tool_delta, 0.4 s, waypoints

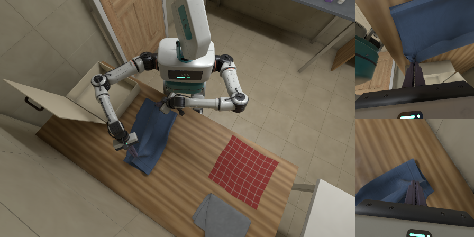R -280 1005 120, 16 91 -39, -93 0 -38, 2. L -146 968 444, -56 77 32, -49 0 -87, 4. Base. Camera 1119, -1 94 33, 100 1 0

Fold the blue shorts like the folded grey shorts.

R468517519500501500499 L496500562499499500497
